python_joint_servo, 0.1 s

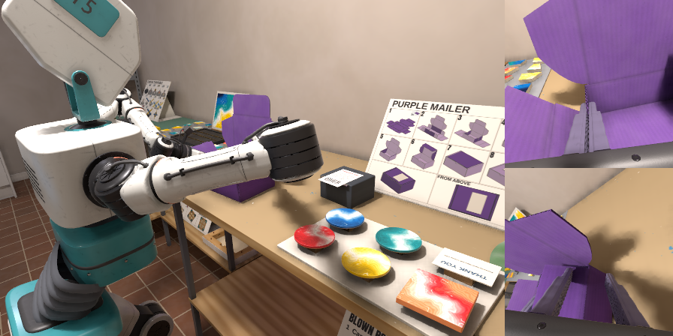R joints 117 56 -120 117 79 -21 87, 548 -96 98, 57 62 -54, 1 -67 -75, 59. L joints 110 37 -126 133 19 -77 116, 538 133 56, 90 -6 -43, -6 -100 1, 2. Torso joints 205. Base. Camera -133 -814 460, 60 72 -35, 74 -66 -8
right.servo_j([2.036, 0.973, -2.100, 2.043, 1.375, -0.368, 1.523])
right.gripper.move(0.059)
left.servo_j([1.927, 0.643, -2.191, 2.325, 0.331, -1.345, 2.018])
left.gripper.move(0.002)
torso.move(0.205)
base.move(0.000, 0.000, 0.000)

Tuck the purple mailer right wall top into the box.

right.servo_j([2.049, 0.854, -2.058, 2.068, 1.174, -0.530, 1.741])
right.gripper.move(0.060)
left.servo_j([1.916, 0.630, -2.200, 2.324, 0.309, -1.361, 2.022])
left.gripper.move(0.000)
